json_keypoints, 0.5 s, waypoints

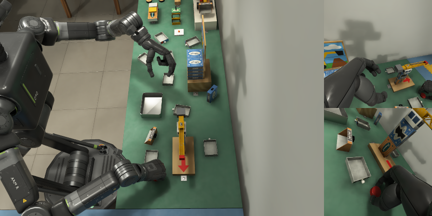R 505 -241 17, 0 0 -100, 82 57 0, 14, tips 15 25 124, 15 64 126, 7 45 63, -10 42 56, -22 42 51. L 542 69 273, 0 -65 -76, -100 0 0, 50, tips 15 -14 124, 24 -79 125, 6 -79 125, -10 -40 66, -21 -39 60. Base. Camera 650 -723 1143, -9 58 -81, 100 3 -9
{"right": {"points": [504.7, -241.9, 136.7, 490.8, -251.2, 16.6, 518.9, -231.5, 16.7], "thumb": [15.4, 24.9, 124.1], "index": [15.0, 63.9, 125.5], "middle": [6.8, 44.5, 63.0], "ring": [-9.9, 42.4, 56.0], "little": [-21.7, 41.6, 51.0]}, "left": {"points": [542.0, 147.9, 363.2, 507.0, 69.4, 272.6, 576.7, 69.4, 272.4], "thumb": [15.1, -14.5, 124.0], "index": [23.6, -79.0, 125.1], "middle": [6.1, -79.3, 125.1], "ring": [-9.8, -40.2, 66.4], "little": [-20.9, -39.0, 59.8]}, "base": [0.0, 0.0, 0.000]}

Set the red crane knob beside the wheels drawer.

{"right": {"points": [505.2, -242.2, 141.4, 487.5, -254.2, 21.4, 522.7, -229.5, 21.4], "thumb": [15.3, 18.3, 124.3], "index": [15.0, 71.9, 125.8], "middle": [6.8, 44.0, 64.9], "ring": [-10.0, 42.5, 57.3], "little": [-21.3, 41.7, 51.1]}, "left": {"points": [542.0, 147.5, 363.3, 507.0, 68.9, 272.7, 576.7, 69.0, 272.5], "thumb": [15.3, -14.3, 124.0], "index": [23.6, -78.9, 124.9], "middle": [6.0, -79.6, 124.9], "ring": [-9.9, -41.0, 65.9], "little": [-20.7, -39.0, 59.8]}, "base": [0.0, 0.1, 0.000]}
